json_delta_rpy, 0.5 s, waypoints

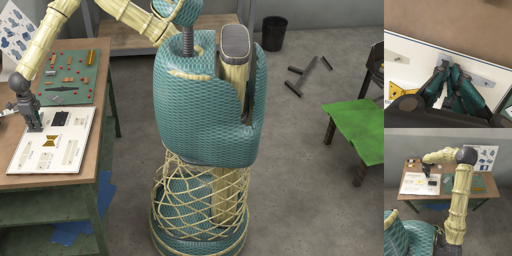R 734 68 38, 0 0 -100, 7 -100 0, 8. Base. Camera -41 1354 1208, 4 -74 -67, -100 -5 0

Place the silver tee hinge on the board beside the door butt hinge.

{"arm": {"position": {"x": 0.2, "y": 0.0, "z": -1.3}, "rotation": {"roll": -0.3, "pitch": 0.0, "yaw": -0.3}, "grip": 0.18}}
